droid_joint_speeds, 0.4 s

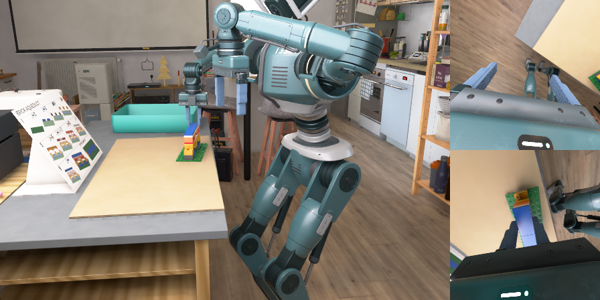R joints 60 97 -72 139 -97 79 -19, 268 -354 118, 1 0 -100, -88 48 -1, 31. L joints 113 61 -91 110 -72 103 -128, 401 273 302, 1 -1 -100, 0 -100 1, 110. Torso joints 390. Base. Camera 826 1175 487, -40 -87 -29, -91 42 -2

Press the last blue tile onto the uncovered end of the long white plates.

[0.01, 0.00, 0.02, 0.00, 0.02, 0.01, 0.00, 1.00, 0.00, 0.00, 0.00, 0.00, 0.00, 0.00, 0.00, 0.00, -0.001, 0.000, 0.000, 0.000]
